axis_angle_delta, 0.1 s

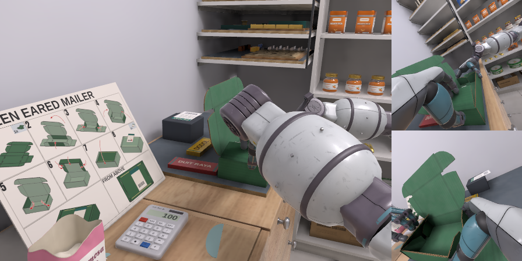R 634 -81 44, -2 89 -45, 100 2 0, 119, tips 18 -18 149, 31 138 149, 9 134 152. L 614 112 100, 9 -37 -92, -35 85 -38, 52, tips 22 -22 153, 30 -96 155, 6 -94 154. Base. Camera 404 890 422, 41 -86 -31, -90 -43 1

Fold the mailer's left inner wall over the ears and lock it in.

right position: 0.0 0.1 -0.1; rotation: 0.17 -0.99 0.02 0.5; gripper: 11.9; thumb: -0.1 0.0 0.0; index: 0.0 -0.1 0.1; middle: 0.0 0.0 0.0
left position: 0.4 -0.4 -0.8; rotation: 0.47 -0.40 -0.78 5.1; gripper: 5.3; thumb: 0.0 0.0 0.0; index: 0.0 -0.1 0.0; middle: 0.0 0.0 0.0
base: 0.0 0.0 0.0
